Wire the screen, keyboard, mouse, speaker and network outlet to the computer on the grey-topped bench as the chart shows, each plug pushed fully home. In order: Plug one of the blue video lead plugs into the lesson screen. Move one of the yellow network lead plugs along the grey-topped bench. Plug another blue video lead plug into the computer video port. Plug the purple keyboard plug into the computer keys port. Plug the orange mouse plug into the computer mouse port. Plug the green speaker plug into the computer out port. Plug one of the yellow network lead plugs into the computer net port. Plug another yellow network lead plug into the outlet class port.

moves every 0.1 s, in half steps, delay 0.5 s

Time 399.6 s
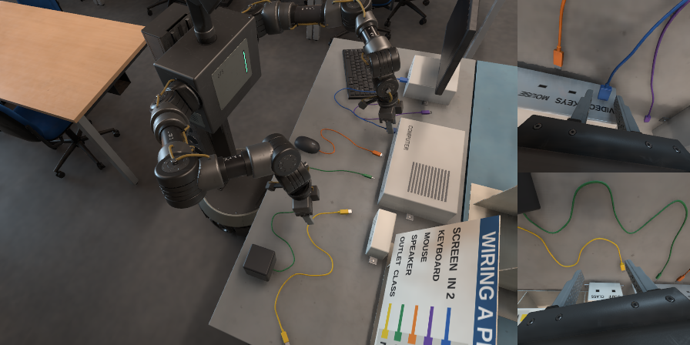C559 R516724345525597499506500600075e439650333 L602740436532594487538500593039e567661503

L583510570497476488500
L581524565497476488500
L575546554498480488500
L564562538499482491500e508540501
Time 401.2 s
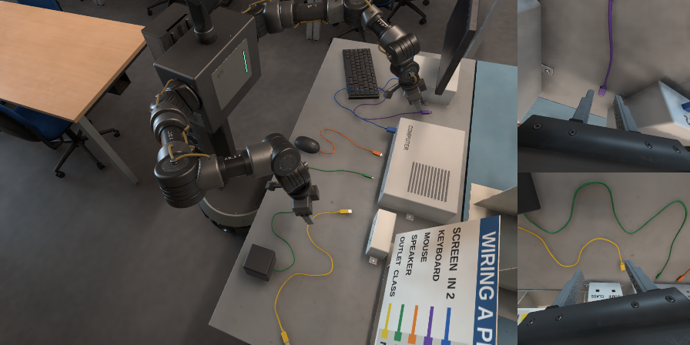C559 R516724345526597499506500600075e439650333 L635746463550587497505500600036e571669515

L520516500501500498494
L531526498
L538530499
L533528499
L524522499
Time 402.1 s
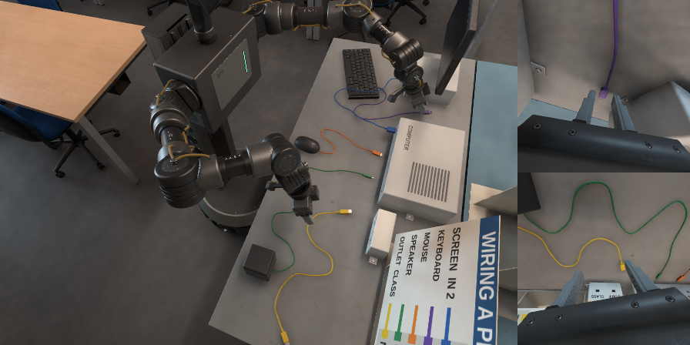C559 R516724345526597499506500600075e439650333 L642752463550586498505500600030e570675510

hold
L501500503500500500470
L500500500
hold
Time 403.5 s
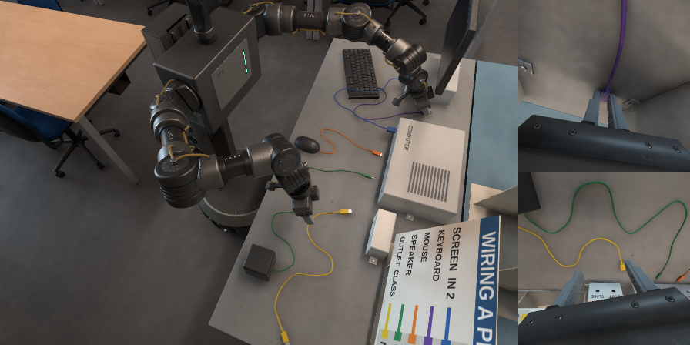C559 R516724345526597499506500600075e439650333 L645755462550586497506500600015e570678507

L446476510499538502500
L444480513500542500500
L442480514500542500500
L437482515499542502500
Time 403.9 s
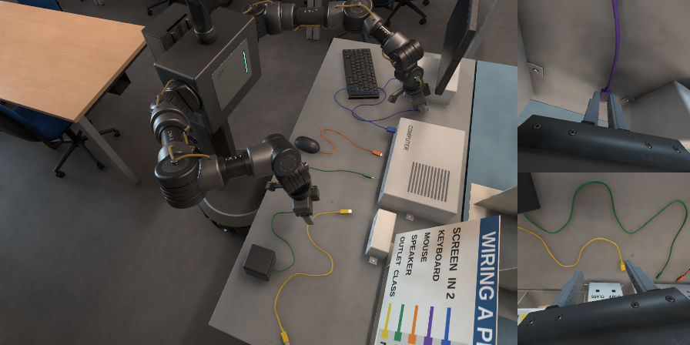C559 R516724345526597499506500600075e439650333 L638749463551586494512499599015e571670518

L433484510499542502500
L425484498499542502500
L416486477500540500500e492484529
L414488448500534500500
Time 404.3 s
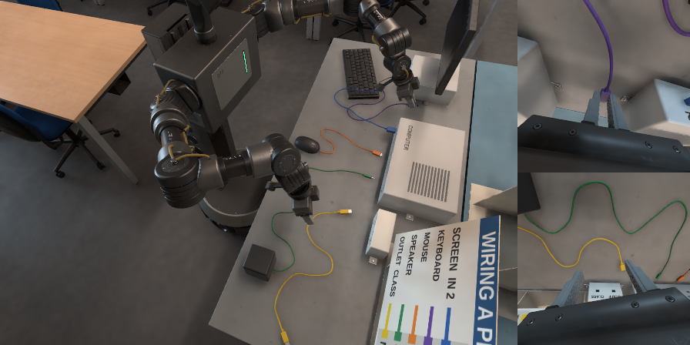C559 R516724345525597499506500600075e439650333 L627744466547586481538499593015e571666535

L415490425502526501500
L424494407501512503500
L434498400499498502500e506484400
L445502400500480500500
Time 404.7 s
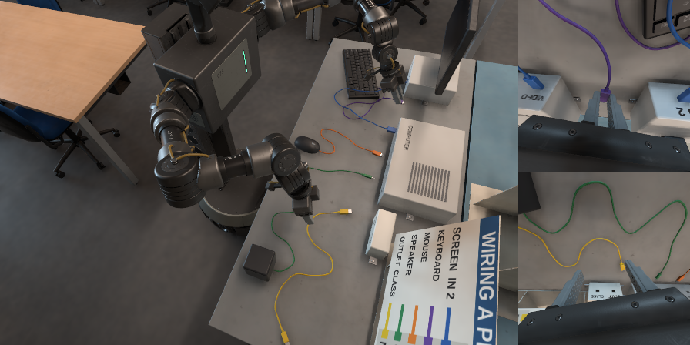C559 R516724345525597499506500600075e439650333 L612741467539586468563500578015e569664546

L453502406500468500500
L464506415500462500500
L476508424500462500500
L493514436500462500500
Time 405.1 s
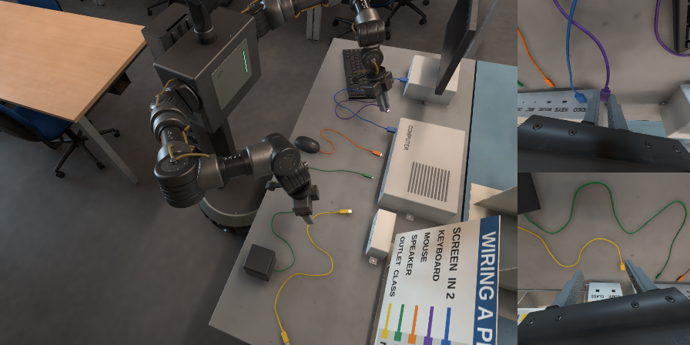C559 R516724345526597499506500600075e439650333 L596739451534586463573500568015e570661532

L506520446498464499500e481544412
L515522465498476499500e492556447
L518520484e499538478
L520514493501500498500e499518491
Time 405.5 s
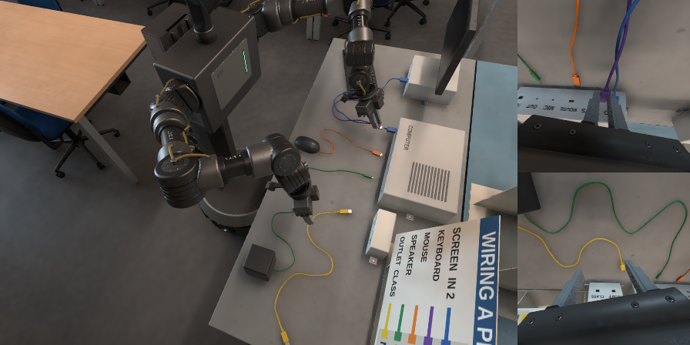C559 R516724345526597499506500600075e440649333 L587740431542587473554500584015e567660506

L515510496
L509506495
hold
hold
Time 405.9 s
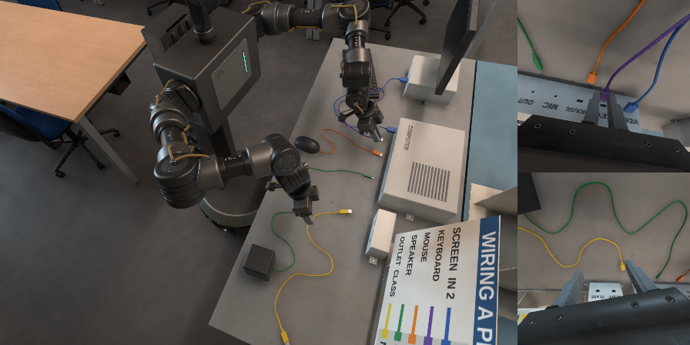C559 R516724345526597499506500600075e439650333 L588744423546587481538501593015e564668493

hold
hold
hold
L502500501
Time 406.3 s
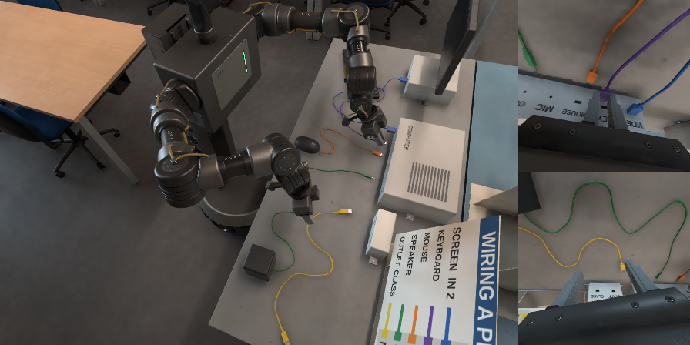C559 R516724345526597499506500600075e439650333 L591746422547586481538500592015e564669492

L506498502
L509498504
L511498505
L511498505500498500500
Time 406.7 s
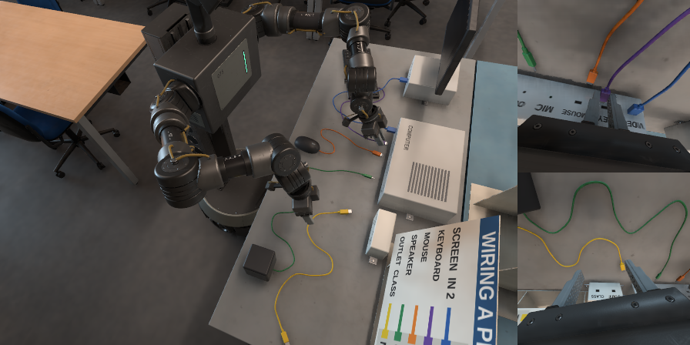C559 R516724345526597499506500600075e439650333 L591746422547586481539500592015e564669493

L510498502
L510496502
L511498500
L512498498
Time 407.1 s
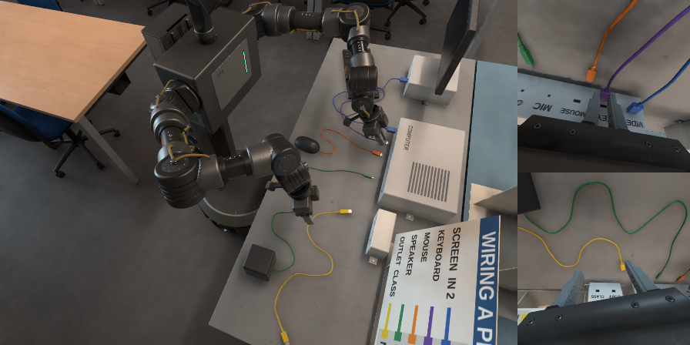C559 R516724345526597499506500600075e439650333 L593746422547586481539500592015e565669493

L512500497
L512500497
L512498497
L515498496
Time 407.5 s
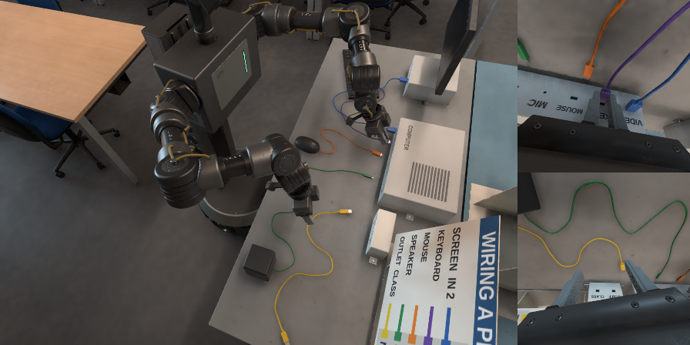C559 R516724345526597499506500600075e439650333 L595745423547586481538500593015e565669494

L518498494
L520500493
L523500492
L522500494
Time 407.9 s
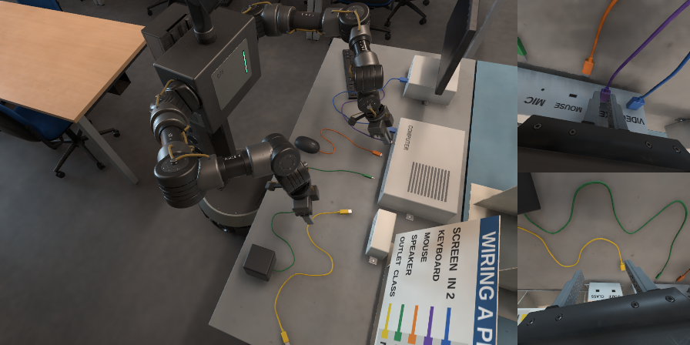C559 R516724345526597499506500600075e439650333 L596745422546587481538500592015e565670493

L523500492
L528500490
L504502500499500497500
hold
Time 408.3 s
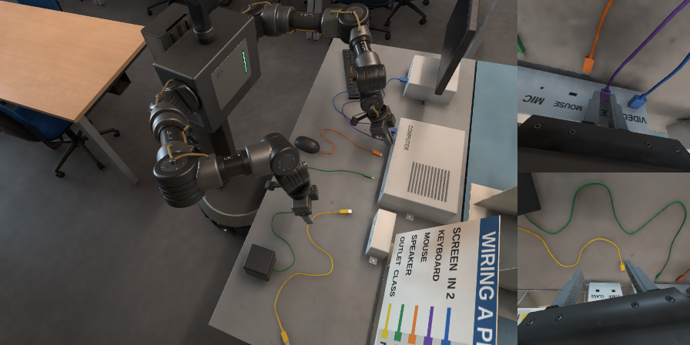C559 R516723345526597499506500600075e439650334 L598745421545587482538500592015e564670492

hold
hold
hold
hold
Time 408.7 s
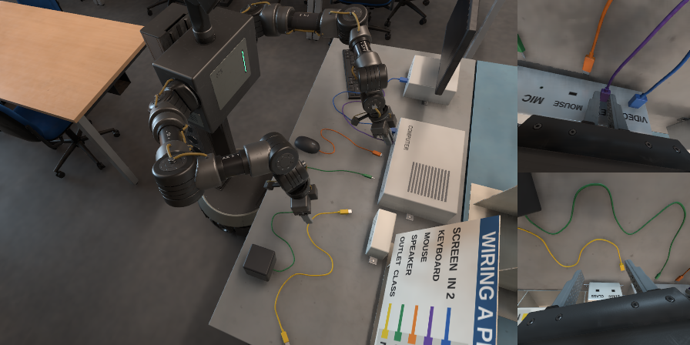C559 R516723345526597499506500600075e439650334 L598745421544588482538500592015e564670492

L502500501497498497500
L499500502
hold
L498498504
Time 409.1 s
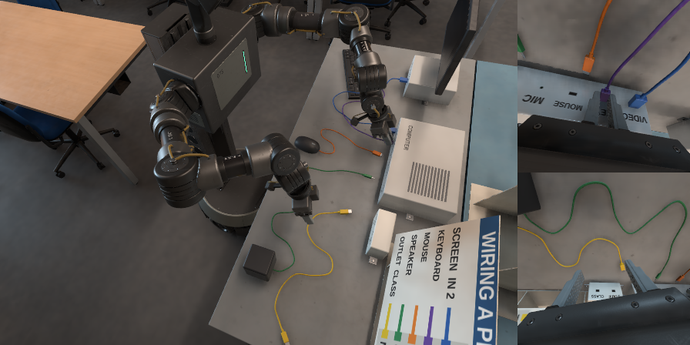C559 R516723345526597499506500600075e440650333 L598745421545587482538500592015e564670492

hold
hold
hold
L499498502500500500519
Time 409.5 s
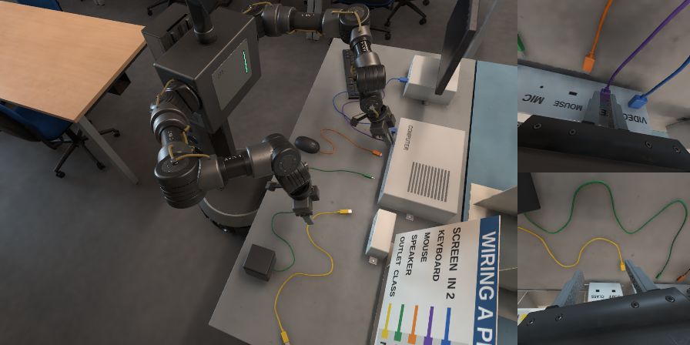C559 R516724345525597499506500600075e439650333 L598745421547586481538500593015e565670493

hold
hold
L497500501
hold
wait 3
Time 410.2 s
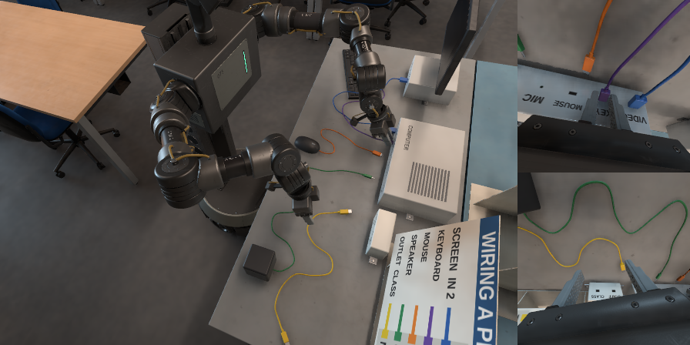C559 R516724345526597499506500600075e439650334 L598745421546586480538501593033e565670493

L490482504
L482466507500502500500
L478462506500512500500
L477472503502522501500
L480480502502532501500
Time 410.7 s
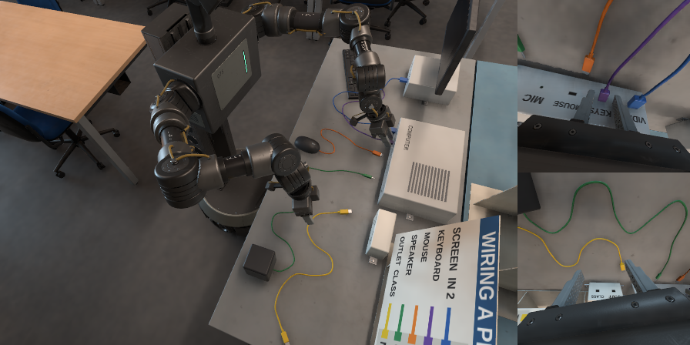C559 R516724345526597499506500600075e439650334 L598745422547586481538500593034e565670493

L481484498500536500496
L476486496500538500500e510488539
L469486496500534500491e506488531
L460490496500514500500e499488506
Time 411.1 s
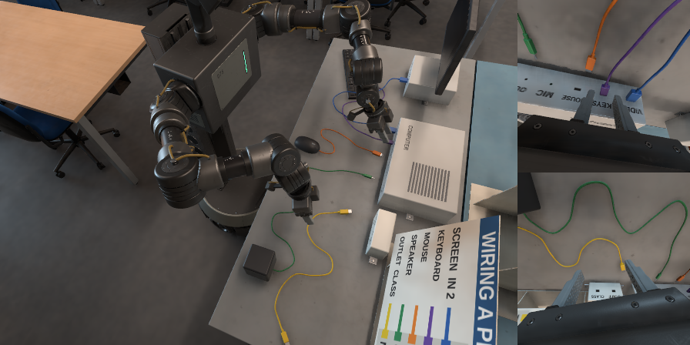C559 R516724345526597499506500600075e439650333 L593739423545586477545500589034e566666497

L455496494500492500500
L459502494502476501500
L470508494502470501500e480484450
L483514495500478500500e482484460
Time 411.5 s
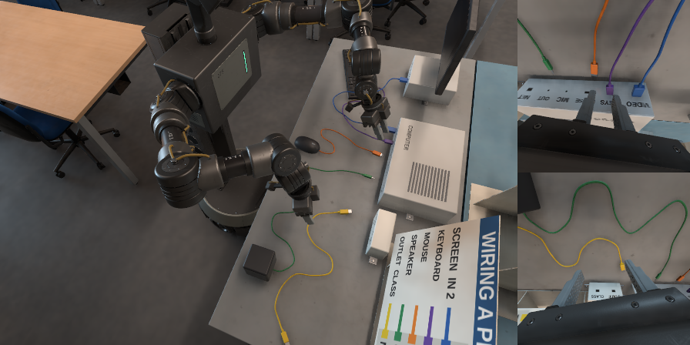C559 R516724345526597499506500600075e439650333 L589736422538586467566500575025e567664504

L490518493500490500500e489492476
L498520495
L504518495
hold
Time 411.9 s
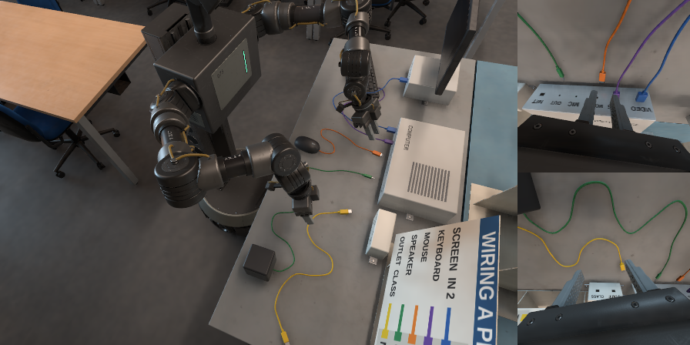C559 R516724345526597499506500600075e439650333 L581736421541587472556500583025e565662497

L503504499
hold
hold
hold
